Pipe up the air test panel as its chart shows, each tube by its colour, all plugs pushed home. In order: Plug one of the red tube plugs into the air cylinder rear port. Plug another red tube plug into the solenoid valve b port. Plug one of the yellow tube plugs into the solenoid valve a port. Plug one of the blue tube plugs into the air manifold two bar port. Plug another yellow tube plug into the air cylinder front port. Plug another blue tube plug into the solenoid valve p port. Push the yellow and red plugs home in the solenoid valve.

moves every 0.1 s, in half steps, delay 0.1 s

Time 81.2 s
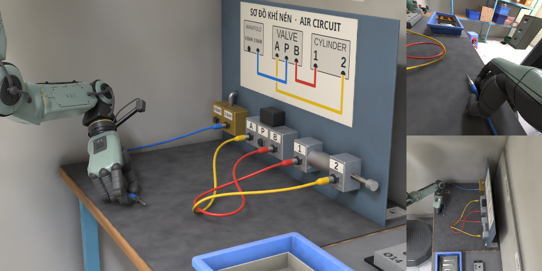C517 R459640586540592494486500401017t522531629i523582631m508552590r487548579e399566546

R529500521t500502500i500497500m500501500r500500501
R525500519t500499500i500499500m500500501r500500501
R513500513t500503499i500497499m500500499r500500499
R504500504t500507498i501493497m500500496r500500496
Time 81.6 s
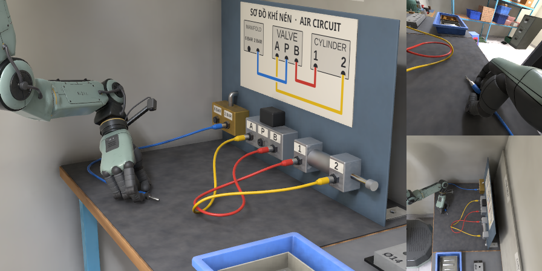C517 R465641590540592494486500401015t522532628i523579630m508552590r487548580e403565552

Rt501510497i502491496m500500496
Rt501506498i501494498m500500496r500500496
Rt501505499i501495499m500500496r500500497
Rm500500496r500500497
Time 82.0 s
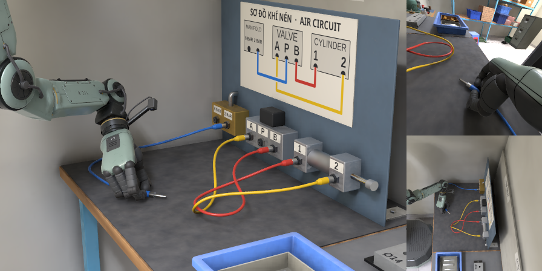C517 R465641590540592495486500401003t523541626i525572627m508553584r487548575e403565553

Rt500505499i501495499m500500496r500501497
Rt500506499i501494499m500500496r500501497
Rt499504500i500496500m500500496r500501497
Rt500501500i500498500m500500497r500501497
